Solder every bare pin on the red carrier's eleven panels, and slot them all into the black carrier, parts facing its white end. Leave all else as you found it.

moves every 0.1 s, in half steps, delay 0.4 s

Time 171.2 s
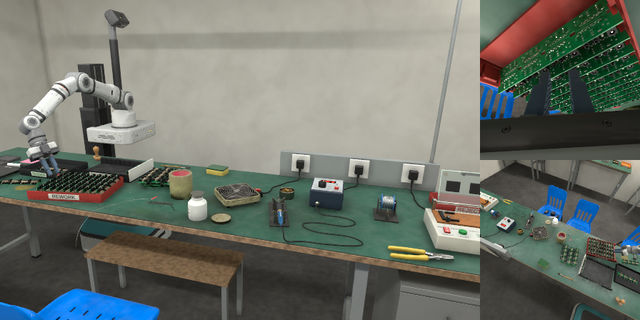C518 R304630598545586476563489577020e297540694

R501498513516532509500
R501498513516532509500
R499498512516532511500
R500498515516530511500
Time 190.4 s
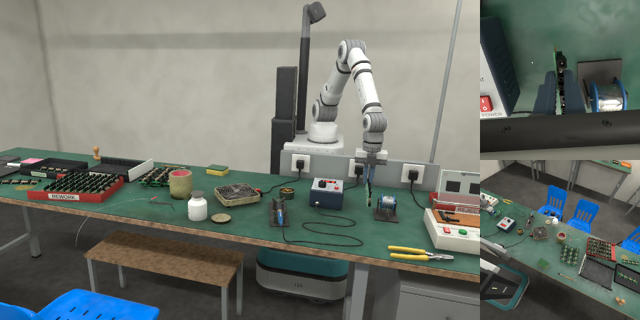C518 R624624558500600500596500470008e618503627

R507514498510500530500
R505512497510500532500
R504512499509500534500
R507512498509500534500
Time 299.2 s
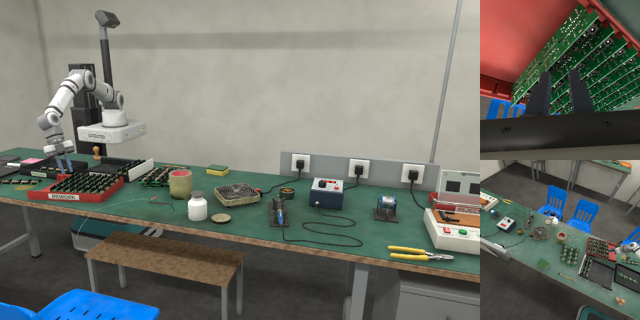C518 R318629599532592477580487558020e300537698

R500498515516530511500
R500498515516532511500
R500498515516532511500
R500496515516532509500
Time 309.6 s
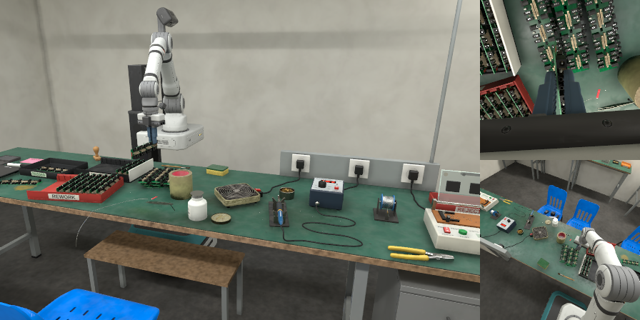C518 R408601621500600500594500467008e407493699

B561500502
B561501502
B561501502
B561501501
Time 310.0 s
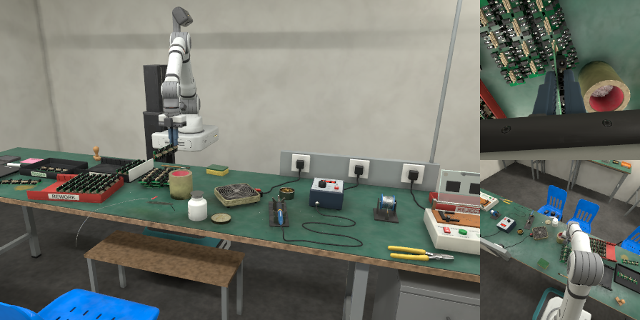C518 R433601613500600500595500467008e432493692

B561500500
B561500500
B560500500
B560500501
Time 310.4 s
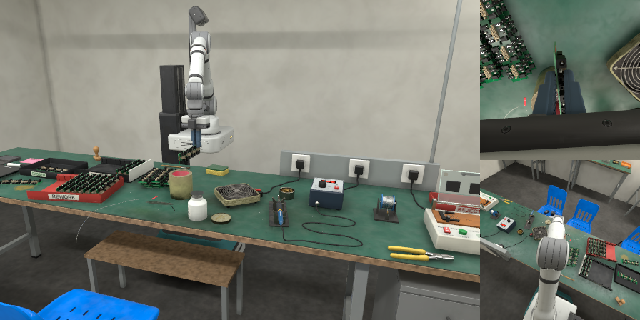C518 R459601606500600500595500468008e457493684

B560500501
B560501502
B559501502
B558501501
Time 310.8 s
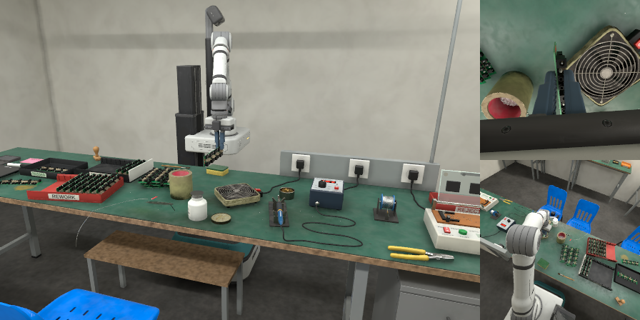C518 R484601598500600500595500468008e482493677

B557500500
B556500500
B555500501
B554501501
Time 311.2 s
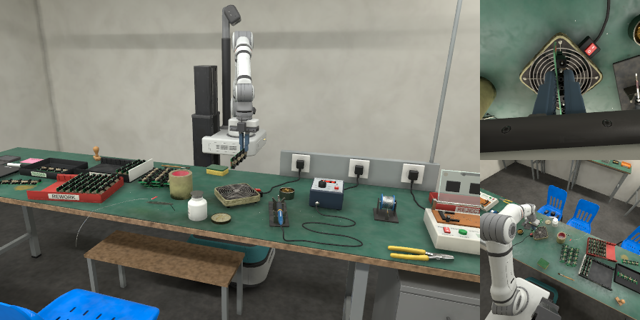C518 R510601591500600500595500469008e507493669

B553501501
B552501500
B550500500
B549500500
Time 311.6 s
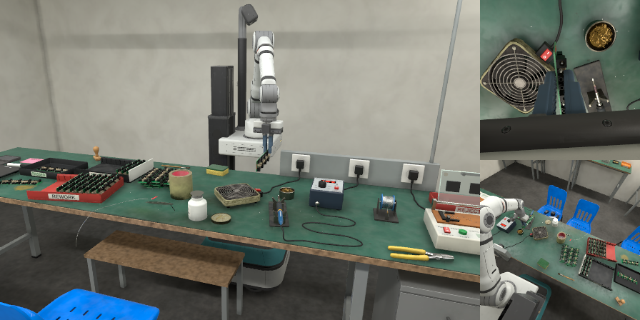C518 R533601584500600500595500469008e530493663

B548500500
B546500501
B544501501
B542501501
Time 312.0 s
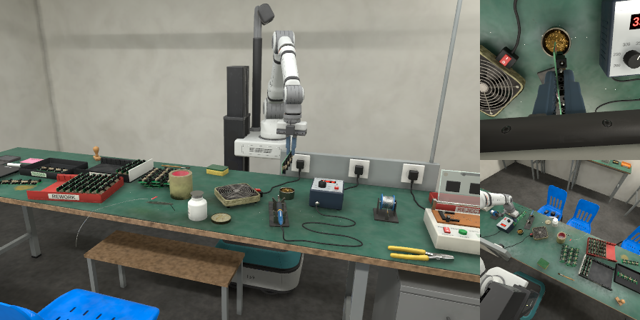C518 R555601578500600500595500469008e552493656

B540501500
B539501500
B537501500
B535501499
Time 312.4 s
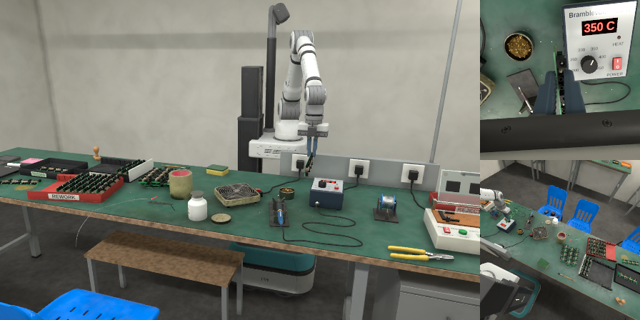C518 R575601573500600500595500470008e571493651

B533501499
B531501499
B529501499
B526501498
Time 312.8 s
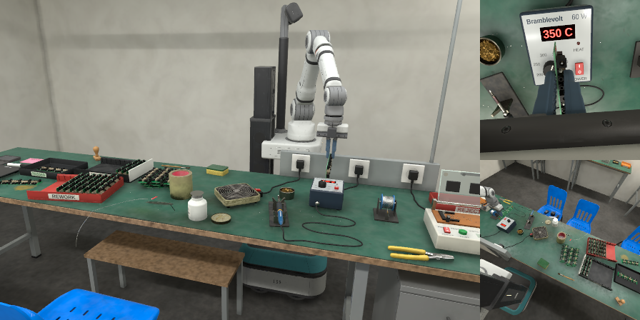C518 R592601568500600500595500470008e588493646

B524501498
B522501498
B520501498
B517501498
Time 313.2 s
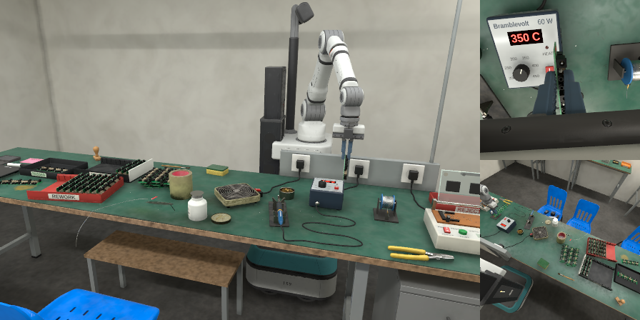C518 R605601564500600500596500470008e601493643

B515501498
B513501498
B510500498
B507500498
